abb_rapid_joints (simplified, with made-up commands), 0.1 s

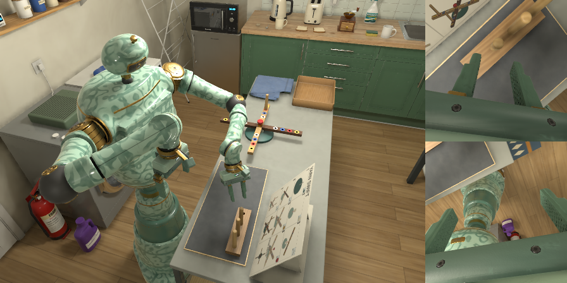R joints 119 48 -93 113 -110 123 -157, 370 -225 442, 0 0 -100, 0 -100 0, 110. L joints 65 25 -81 99 76 -83 57, 475 14 172, 32 -26 -91, -65 -76 -2, 40. Torso joints 468. Base. Camera 809 -682 1127, -41 64 -65, 86 52 -3
T_ROB_R: MoveAbsJ [118.8,48.1,-93.0,113.1,-109.6,123.0,-156.5], v10, fine, tool0;
T_ROB_R: g_MoveTo 110.0;
T_ROB_L: MoveAbsJ [65.4,25.0,-81.1,98.6,76.3,-82.9,56.8], v10, fine, tool0;
T_ROB_L: g_MoveTo 39.9;
Set_torso [468.3];
Set_base [0.0,0.0,0.0];

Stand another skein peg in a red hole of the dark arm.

T_ROB_L: MoveAbsJ [64.7,24.5,-81.1,97.7,75.4,-81.5,55.4], v60, fine, tool0;
Set_base [0.0,0.1,0.0];
